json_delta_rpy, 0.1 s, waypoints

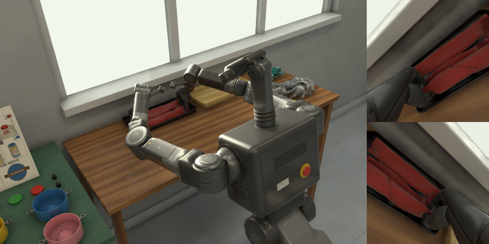R 720 -110 28, -18 0 -98, 98 -1 -18, 0, tips 16 39 123, 16 55 124, 7 45 63, -10 43 56, -22 41 51. L 722 123 28, -18 0 -98, -98 0 18, 0, tips 16 -40 123, 17 -55 124, 7 -45 63, -10 -43 56, -22 -42 51. Base. Camera -550 696 937, 71 -44 -55, -56 -82 -6

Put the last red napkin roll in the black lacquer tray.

{"right": {"position": {"x": 0.9, "y": -0.2, "z": 0.9}, "rotation": {"roll": 0.2, "pitch": -0.5, "yaw": -0.1}, "thumb": {"thumb_x": 0.4, "thumb_y": 8.8, "thumb_z": -3.1}, "index": {"index_x": 2.0, "index_y": -8.3, "index_z": -3.2}, "middle": {"middle_x": -0.1, "middle_y": 0.0, "middle_z": 0.8}, "ring": {"ring_x": -0.1, "ring_y": 0.3, "ring_z": -0.2}, "little": {"little_x": 0.6, "little_y": -0.7, "little_z": 0.3}}, "left": {"position": {"x": 0.7, "y": -0.3, "z": 0.9}, "rotation": {"roll": 0.2, "pitch": -0.5, "yaw": 0.1}, "thumb": {"thumb_x": 0.4, "thumb_y": -8.8, "thumb_z": -3.1}, "index": {"index_x": 1.1, "index_y": 8.6, "index_z": -3.4}, "middle": {"middle_x": 0.0, "middle_y": -0.1, "middle_z": 0.0}, "ring": {"ring_x": -0.4, "ring_y": 0.6, "ring_z": 0.5}, "little": {"little_x": 0.6, "little_y": -0.2, "little_z": 0.7}}, "base": {"forward": -0.1, "left": -0.1, "turn_left": 0.0}}
